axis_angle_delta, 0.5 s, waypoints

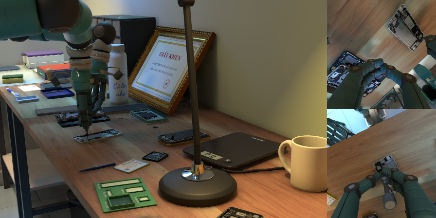R 503 -87 57, 1 0 -100, 33 95 0, 3, tips 0 -9 145, 12 9 146, -12 13 145. L 562 49 56, -29 -12 -95, -70 -65 29, 0, tips 0 6 145, 12 -4 146, -12 -3 146. Base. Camera 172 -1256 391, 43 87 -25, 90 -45 -2

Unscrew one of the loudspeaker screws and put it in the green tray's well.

right position: 0.1 -0.1 0.1; rotation: -0.54 0.83 0.14 0.1; gripper: 0.0; thumb: 0.0 1.8 -0.9; index: 0.0 -0.8 -0.3; middle: 0.0 -2.1 -1.0
left position: 0.0 0.0 0.0; thumb: 0.0 -0.2 -0.1; index: 0.0 0.2 -0.1; middle: 0.0 0.2 0.0
base: 0.0 0.0 0.0
